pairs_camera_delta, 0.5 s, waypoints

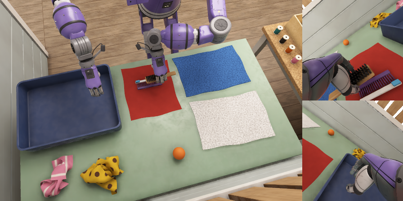R -246 -60 966, 0 37 93, 24 90 -36, 29, tips 15 24 124, 21 69 125, 4 69 125, -13 70 122. L 32 -125 1070, 0 36 93, -30 -89 35, 34, tips 15 -20 124, 22 -69 126, 4 -70 125, -13 -65 121. Base. Camera 1040, 1 -37 -93

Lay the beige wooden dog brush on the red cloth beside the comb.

R: position x=+0 y=+0 z=+0 rotation rx=+0.4 ry=-0.3 rz=-0.7 grip=-1 thumb thumb_x=+0 thumb_y=+0 thumb_z=+0 index index_x=+0 index_y=+0 index_z=+0 middle middle_x=+0 middle_y=+1 middle_z=+0 ring ring_x=+0 ring_y=+0 ring_z=+0 | L: position x=-60 y=+9 z=+22 rotation rx=-0.5 ry=+1.6 rz=+4.6 grip=-15 thumb thumb_x=+3 thumb_y=-27 thumb_z=-8 index index_x=-1 index_y=+16 index_z=-5 middle middle_x=+0 middle_y=+9 middle_z=-3 ring ring_x=+0 ring_y=+3 ring_z=-1 | base forward=+0 left=+0 turn_left=+0.0
